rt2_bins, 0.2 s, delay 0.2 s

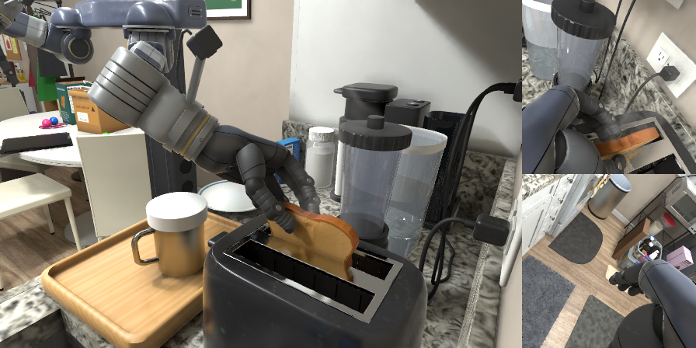R 423 65 302, 0 0 -100, 100 0 0, 96, tips 15 -12 123, 21 106 124, 4 106 125, -13 107 122, -28 104 102. L 376 846 213, 17 76 -63, 98 -12 13, 20, tips 15 -28 124, 24 -63 126, 7 -64 125, -10 -40 66, -21 -39 60. Camera 677 1014 400, -75 -55 -37, -60 80 2

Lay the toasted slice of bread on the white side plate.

0 128 128 128 128 128 128 0 128 128 128 128 128 128 128 128 128 128 128 128 128 128 128 127 128 128 128 128 128 233 128 129 128 128 128 128 128 130 128 128 128 128 128 128 128
